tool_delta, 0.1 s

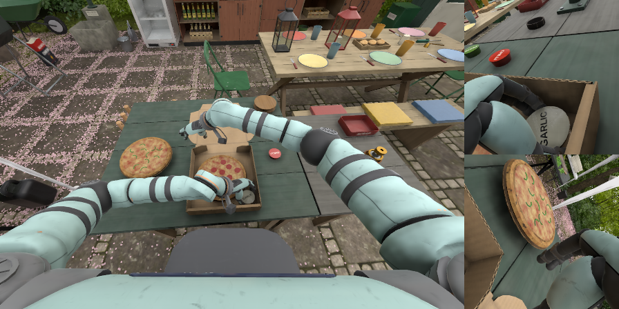R -151 483 410, -16 93 33, -98 -13 -13, 66, tips 12 0 104, 17 78 107, 3 79 105. L 56 549 181, 34 90 -28, -63 0 -77, 41, tips 13 -13 105, 17 -67 106, 4 -67 105. Base. Camera 569, 0 83 56, 100 0 0

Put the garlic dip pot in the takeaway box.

R503499505500500500493t501505500i501504498m500495500 L500500500500500500486t500499500i500501500m500501500 B500500500
